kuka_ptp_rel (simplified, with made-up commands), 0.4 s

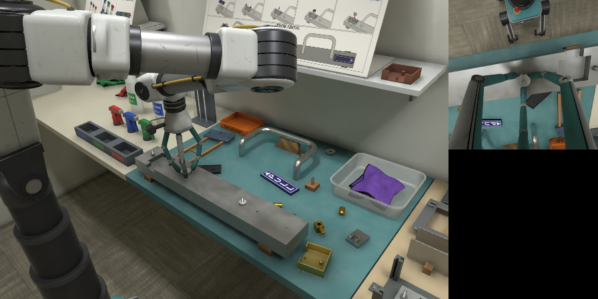R joints 78 38 -112 128 63 -74 48, 394 -73 77, 0 0 -100, 67 74 0, 33, tips 0 -22 199, 19 12 199, -21 12 199. Torso joints 453. Base. Camera -151 -769 672, 61 59 -52, 66 -75 -8

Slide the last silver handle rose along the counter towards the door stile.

PTP_REL {A1 0.52, A2 0.24, A3 0.36, A4 0.64, A5 0.62, A6 -0.43, A7 0.09}
GRIP(42.2)
SET_thumb({thumb_x 0.0, thumb_y -2.3, thumb_z 0.0})
SET_index({index_x 2.1, index_y 0.4, index_z 0.0})
SET_middle({middle_x -0.6, middle_y 0.3, middle_z 0.1})
